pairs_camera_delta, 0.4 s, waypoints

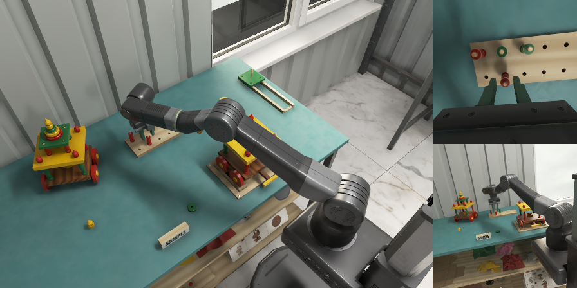R -279 -38 1426, -6 59 81, 79 -46 40, 32. Base. Camera 1131, 0 -65 -76

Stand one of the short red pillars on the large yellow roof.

position x=+0 y=+20 z=+22 rotation rx=-0.1 ry=+0.1 rz=-0.1 | base forward=+0 left=+0 turn_left=+0.0
